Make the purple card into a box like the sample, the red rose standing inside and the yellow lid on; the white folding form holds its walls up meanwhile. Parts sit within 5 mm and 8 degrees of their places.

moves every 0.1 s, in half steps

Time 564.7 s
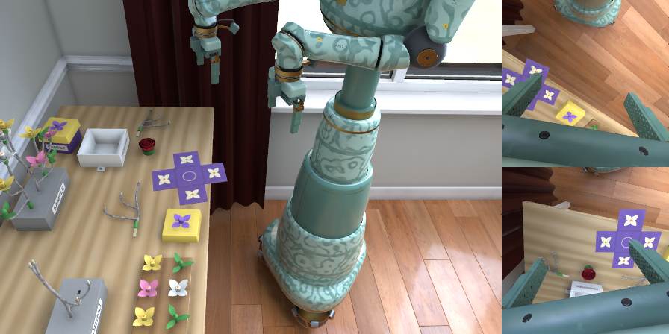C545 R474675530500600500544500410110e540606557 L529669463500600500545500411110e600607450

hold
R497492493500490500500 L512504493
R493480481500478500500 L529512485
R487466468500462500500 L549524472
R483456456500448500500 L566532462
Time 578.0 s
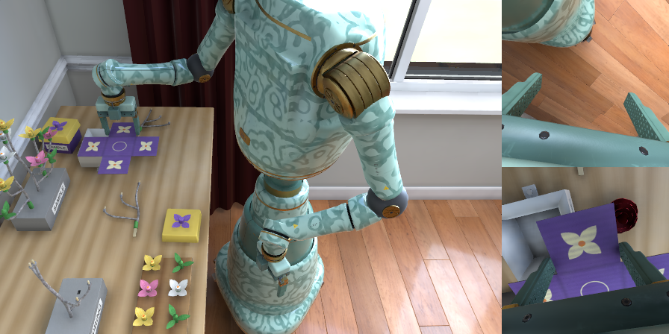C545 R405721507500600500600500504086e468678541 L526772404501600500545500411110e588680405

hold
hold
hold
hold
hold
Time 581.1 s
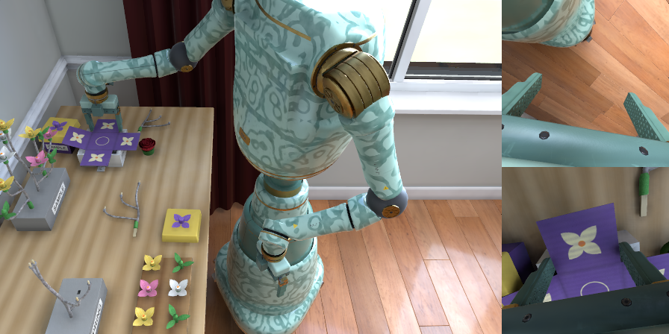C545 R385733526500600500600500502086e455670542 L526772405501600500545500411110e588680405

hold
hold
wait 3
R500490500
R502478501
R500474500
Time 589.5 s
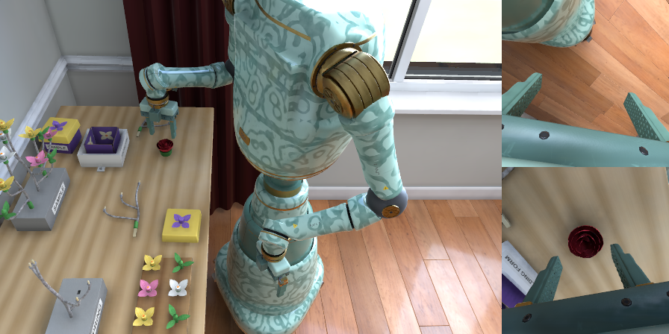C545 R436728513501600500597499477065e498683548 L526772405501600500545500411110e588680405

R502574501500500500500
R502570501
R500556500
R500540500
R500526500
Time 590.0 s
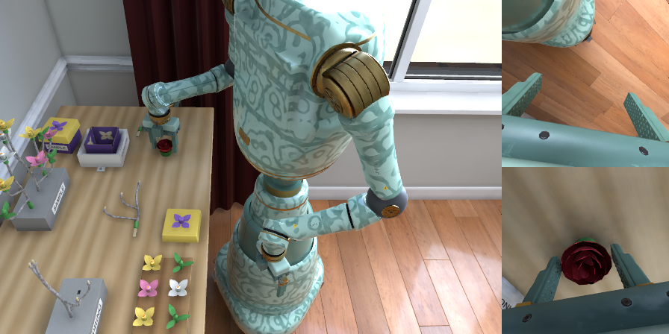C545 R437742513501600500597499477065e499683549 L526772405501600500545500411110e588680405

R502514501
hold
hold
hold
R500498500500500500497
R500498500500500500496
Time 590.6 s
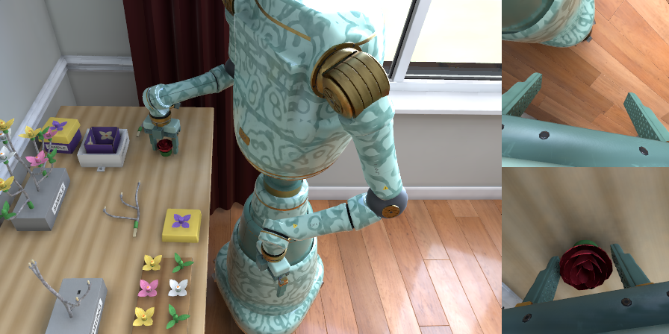C545 R437744513500600500597500477061e499683549 L526772405501600500545500411110e588680405

hold
R500500500500500500497
hold
R500500500500500500497
hold
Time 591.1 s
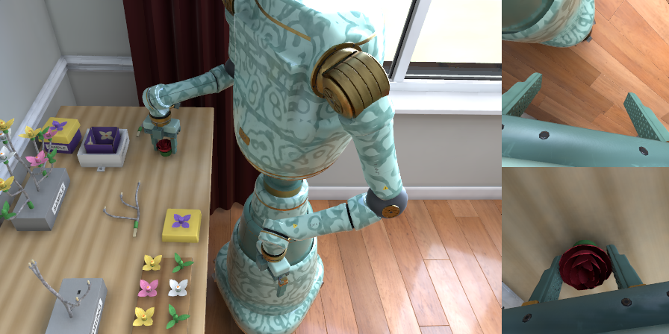C545 R437744513500600500597500477055e499683549 L526772405501600500545500411110e588680405

R500500500500500500497
hold
hold
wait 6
R500500500500500500497
R500498500500500500496
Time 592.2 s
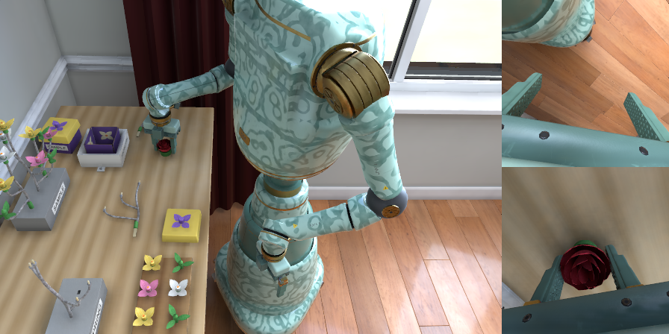C545 R437744513500600500597500477052e499683549 L526772405501600500545500411110e588680405

R500498500500500500509
R500500500500500500497
hold
hold
hold
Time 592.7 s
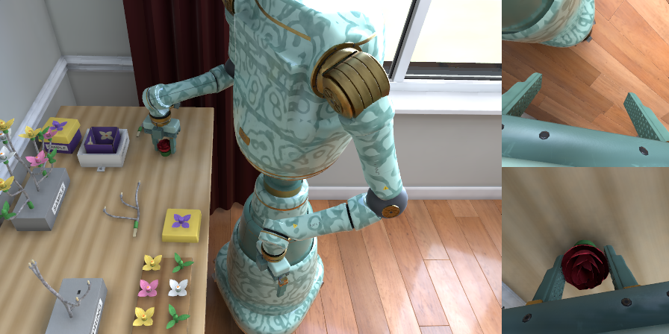C545 R437744513500600500597499477048e499683549 L526772405501600500545500411110e588680405

hold
hold
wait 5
R500486500e504502493
R500470500
R500446500
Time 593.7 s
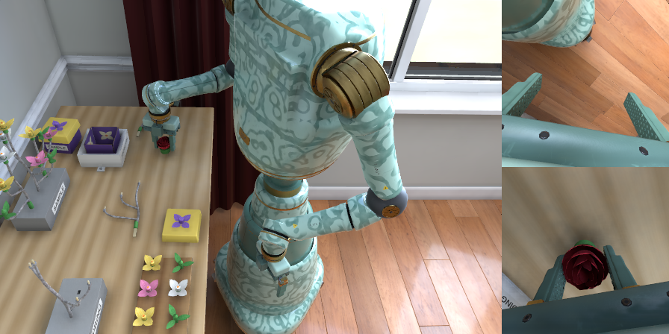C545 R437740513500600500597499477048e499683548 L526772405501600500545500411110e588680405

R497426501
R487406498500504500500
R471398498500508500500
R446410496500514500500e421490504
R421432496501522498500e386468533
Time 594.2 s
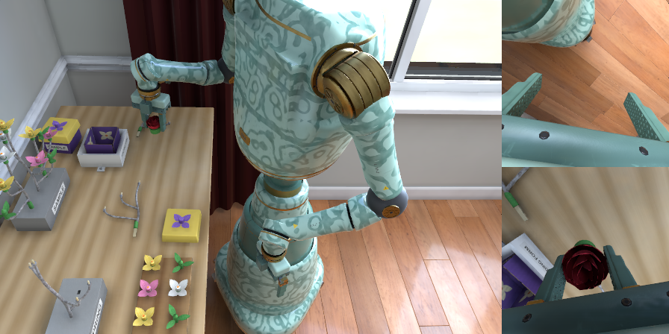C545 R429717512500600499595500470048e491683548 L526772404500600500545500411110e588680405

R402460496501530498500e376456533
R391484496501534498500e394466498
R386498495500534500500e414480460
R386504492499534502500e425484444
R390512493499532502500e429480440
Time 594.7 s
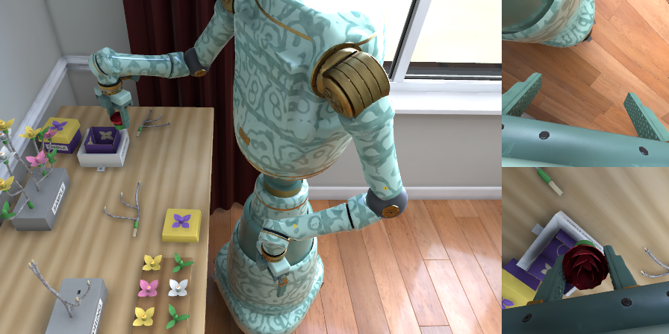C545 R400714511501600500582499443048e465675545 L526772405501600500545500411110e588680405

R397518493501530503500
R422522495501522503500
R450524496501514503500
R474516500501508503500
hold
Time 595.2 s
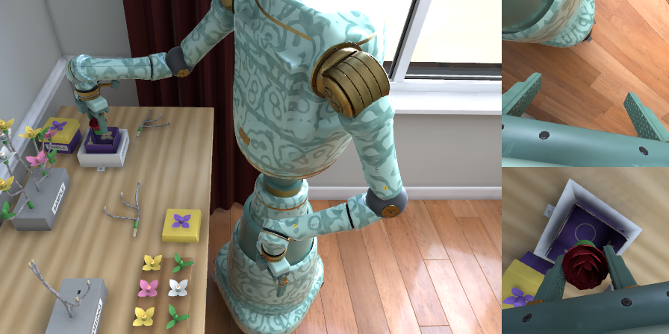C545 R386719510501600500572500431048e453670535 L526772405501600500545500411110e588680405

hold
hold
R503520499
R503542499
R503564499
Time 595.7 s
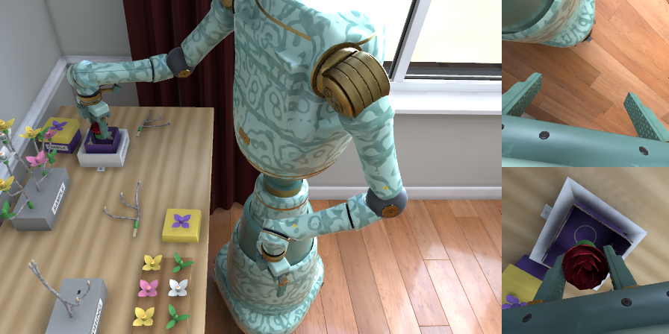C545 R386724510500600500573500431048e454670535 L526772405501600500545500411110e588680405

R500572500499500502500
R500568500
R500554500
R500538500
R500526500
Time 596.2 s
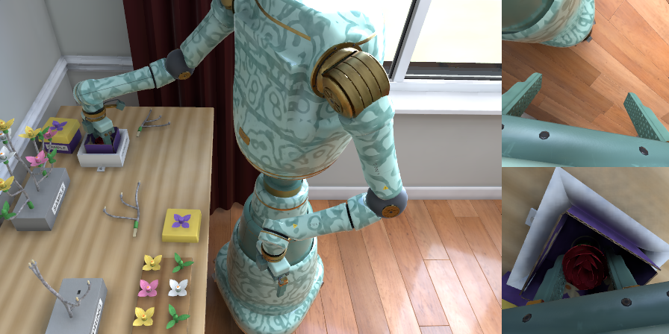C545 R386740510500600500573500431048e453671533 L526772405501600500545500411110e588680405

R502518501
R502516501
hold
hold
hold
R500500500500500500514
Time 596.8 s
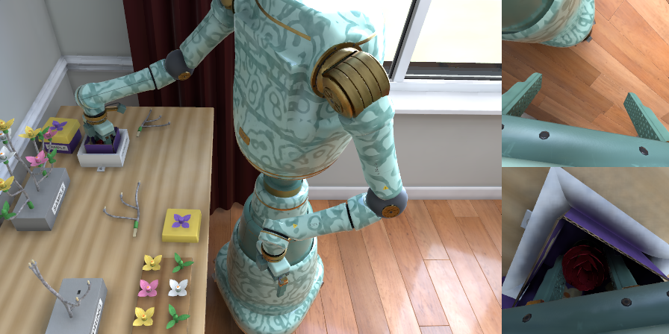C545 R386742510500600500573500431048e453671532 L526772405501600500545500411110e588680405

hold
R501500498
hold
hold
hold
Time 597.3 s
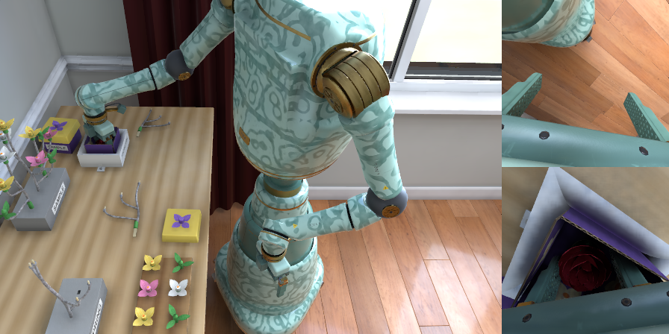C545 R386743510500600500573500431062e453671532 L526772405501600500545500411110e588680405

R500478500
R500454500
R501434503
R502424501
R502416497
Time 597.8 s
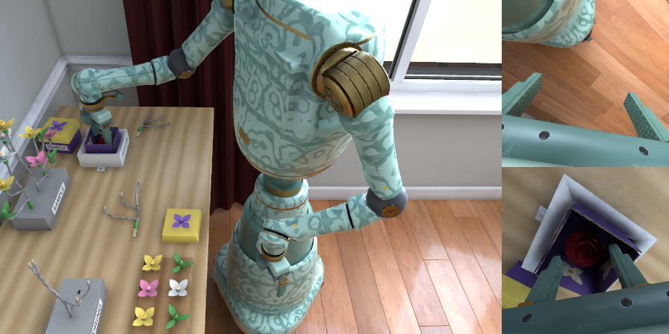C545 R386728510499600500573500431062e454671535 L526772405501600500545500411110e588680405

R508414491
R522434476501498498500
R539460459499496497500
R559486438498494499500
R572498425500494500500
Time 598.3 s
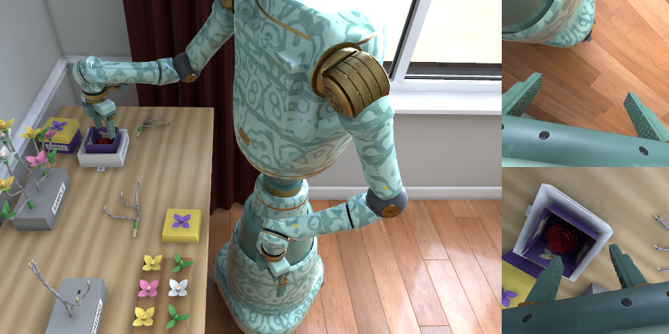C545 R396716500499600499575500434062e458674534 L526772405501600500545500411110e588680405

R581504417501494498500
R580506414501494498500e542530458
R581506417498494499500
R581504417498494499500
R581504417500492500500
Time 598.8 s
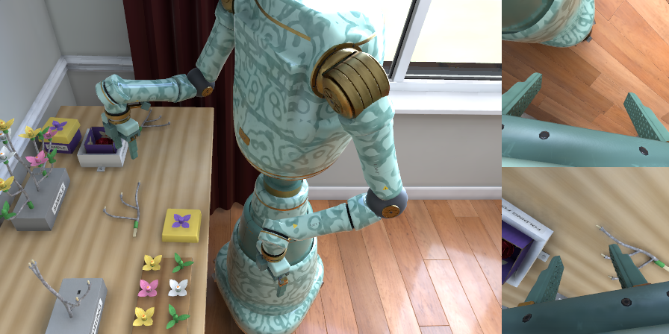C545 R417718478499600499578500438062e469681525 L526772405501600500545500411110e588680405

R579506415501492498500
R578506417501494498500
R578504417498494499500
R580504418498492499500
R580504418500494500500
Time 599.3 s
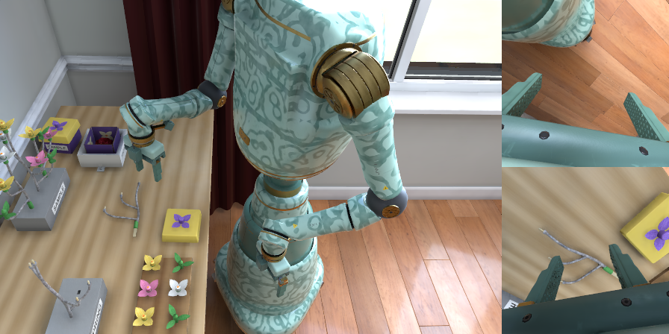C545 R437719456500600500582500443062e479684513 L526772405501600500545500411110e588680405

R580504418500494500500
R578504417500494500500
R576504420498494499500
R571502427498494499500e503492466
R558502440500494500500e492490476
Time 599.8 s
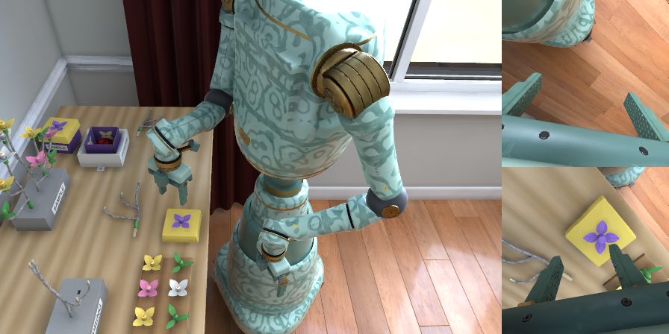C545 R457720436499600500585500447062e486684500 L526772405501600500545500411110e588680405

R539502459500496500500e488492482
R521502478e493496493
hold
hold
hold
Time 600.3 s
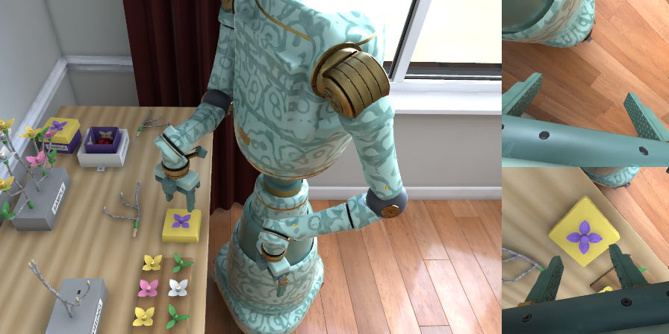C545 R461721432500600500586500448062e484682498 L526772405501600500545500411110e588680405

R497524501500500500462
R496550502
R496566502
R499566502498500499500
R499554502
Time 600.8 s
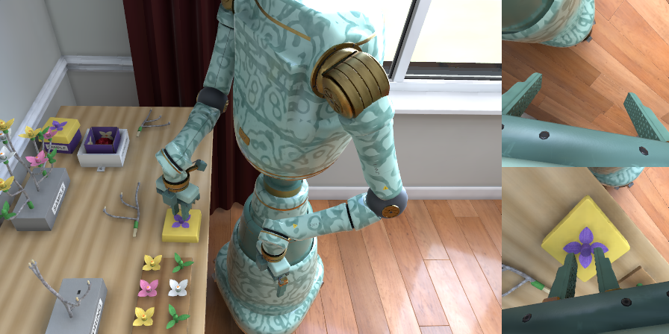C545 R460735432500600500586500448024e480682501 L526772405501600500545500411110e588680405

R500538500
R500518500
hold
hold
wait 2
R500500500500500500488
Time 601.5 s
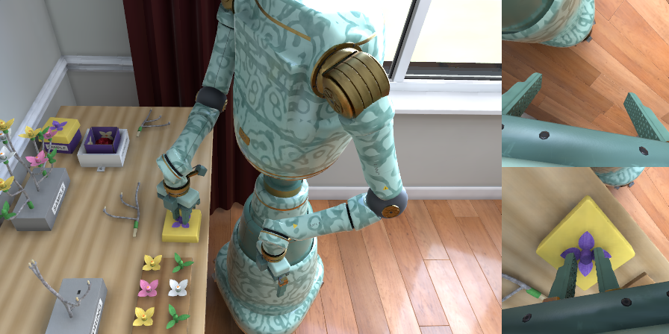C545 R460738432500600499586500448024e479682502 L526772405501600500545500411110e588680405

hold
hold
hold
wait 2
R500472500
R499442502
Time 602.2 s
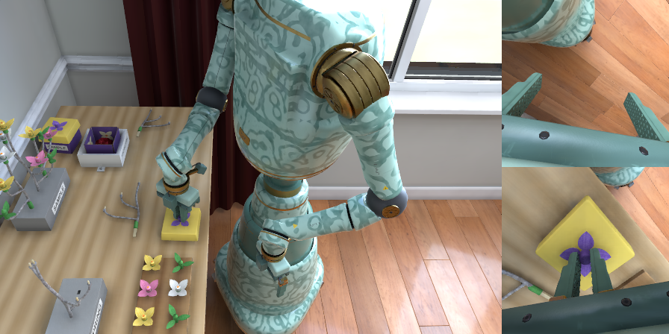C545 R460734432500600499586500448014e480682501 L526772405501600500545500411110e588680405

R496416507
R488402514
R470402528e519500486
R451418547e503498495
R432446563502498501500e483500515
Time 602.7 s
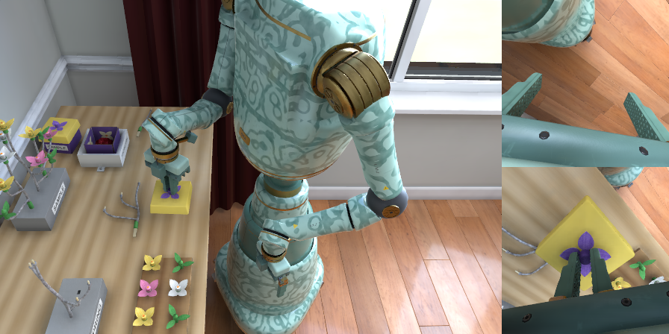C545 R452712439500600499586499448014e484683499 L526772404501600500545500411110e588680405

R421472573e438496551
R415490579503498499500e404486581
R414498580e401476593
R414502580e413468594
R417502580500498500500e424460591
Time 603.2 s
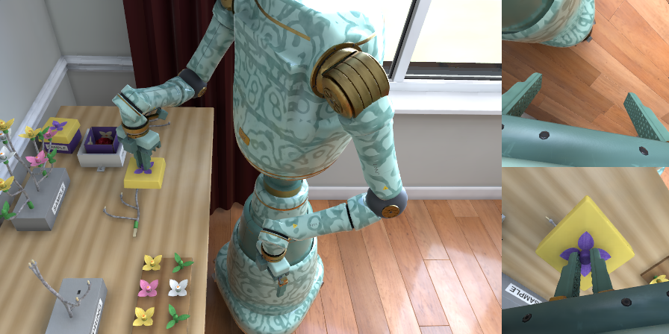C545 R430710459500600500586500450014e463678518 L526772405501600500545500411110e588680405

R417502580e441462579
R415502579
R415502579
R415500579500498500500
R418500578e486482529
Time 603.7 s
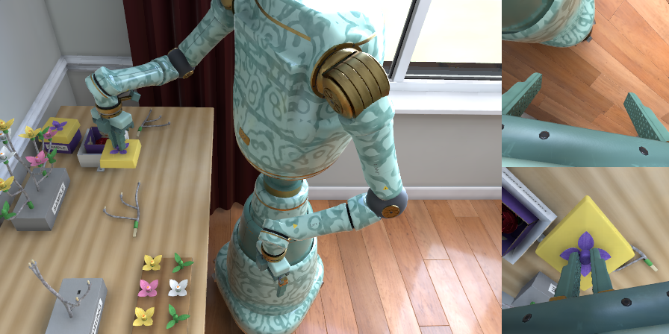C545 R408710480500600500587500451014e453671534 L526772405501600500545500411110e588680405

R418502578e486484522
R419502576e484482518
R424500570500498500500
R440500556
R458500539
